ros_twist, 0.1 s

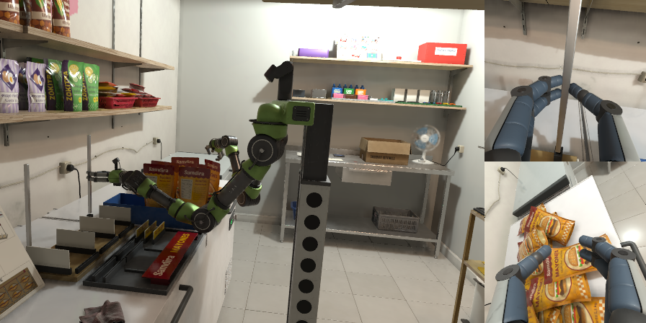R 451 -682 1104, 25 -74 -63, -90 6 -42, 42, tips 0 -30 146, 12 29 147, -12 29 147. L 853 66 1095, 100 9 0, 9 -100 0, 6, tips 0 12 144, 12 -11 146, -12 -11 146. Base. Camera 14 1624 1477, 11 -98 -17, -99 -12 6

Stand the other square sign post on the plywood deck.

right_twist: {linear: {x: 0.000, y: 0.000, z: 0.000}, angular: {x: 0.00, y: 0.00, z: 0.00}}
right_gripper: {position: 0.042}
right_thumb: {thumb_x: 0.000, thumb_y: 0.000, thumb_z: 0.000}
right_index: {index_x: 0.000, index_y: 0.000, index_z: 0.000}
right_middle: {middle_x: 0.000, middle_y: 0.000, middle_z: 0.000}
left_twist: {linear: {x: -0.001, y: -0.006, z: -0.045}, angular: {x: 0.00, y: 0.00, z: 0.00}}
left_gripper: {position: 0.000}
left_thumb: {thumb_x: 0.000, thumb_y: 0.000, thumb_z: 0.000}
left_index: {index_x: 0.000, index_y: 0.000, index_z: 0.000}
left_middle: {middle_x: 0.000, middle_y: 0.000, middle_z: 0.000}
cmd_vel: {linear: {x: 0.000, y: 0.000}, angular: {z: 0.00}}
